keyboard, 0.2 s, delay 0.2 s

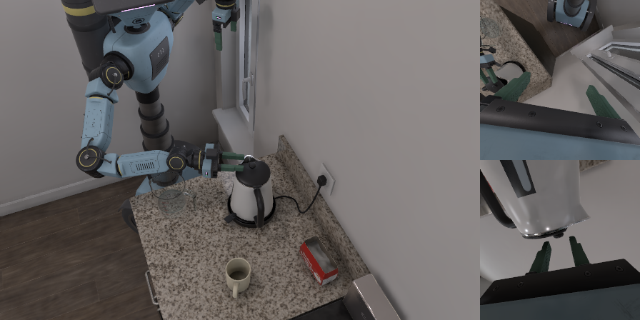R 6 1090 879, 100 2 -6, 6 0 100, 37. L -43 854 1244, 0 100 0, 39 0 92, 110. Camera 2250, 0 77 63, 100 0 0

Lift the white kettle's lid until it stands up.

R> d14 f1 s1
